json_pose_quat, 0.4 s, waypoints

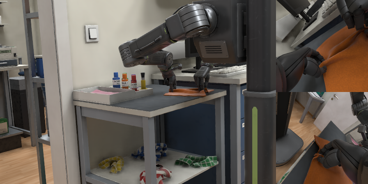R 313 -210 818, 0 -1 -100, 0 100 -1, 0, tips 15 38 101, 19 51 105, 5 47 103, -8 36 47, -18 35 42. L 459 -143 813, 0 -1 -100, -43 90 -1, 9, tips 14 -34 101, 19 -57 105, 6 -54 104, -8 -33 50, -18 -33 45. Base. Camera -671 1260 1095, 69 -71 -15, -72 -69 -5
{"right": {"position": [0.313, -0.210, 0.818], "rotation": [0.001, -0.001, -1.000, 0.004], "gripper": 0.000, "thumb": [0.015, 0.038, 0.101], "index": [0.019, 0.051, 0.105], "middle": [0.005, 0.047, 0.103], "ring": [-0.008, 0.036, 0.047], "little": [-0.018, 0.035, 0.042]}, "left": {"position": [0.459, -0.143, 0.813], "rotation": [0.001, -0.219, 0.976, -0.004], "gripper": 0.009, "thumb": [0.014, -0.034, 0.101], "index": [0.019, -0.057, 0.105], "middle": [0.006, -0.054, 0.104], "ring": [-0.008, -0.033, 0.050], "little": [-0.018, -0.033, 0.045]}, "base": [0.000, 0.000, 0.000]}

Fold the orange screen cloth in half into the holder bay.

{"right": {"rotation": [0.001, -0.002, -1.000, 0.005], "thumb": [0.020, 0.071, 0.077], "index": [0.016, 0.028, 0.094], "middle": [0.004, 0.030, 0.093], "little": [-0.018, 0.035, 0.043]}, "left": {"position": [0.458, -0.141, 0.810], "rotation": [0.001, -0.219, 0.976, 0.000], "gripper": 0.040, "thumb": [0.012, -0.012, 0.104], "index": [0.020, -0.066, 0.105], "middle": [0.006, -0.067, 0.105], "ring": [-0.008, -0.034, 0.055], "little": [-0.018, -0.033, 0.047]}}
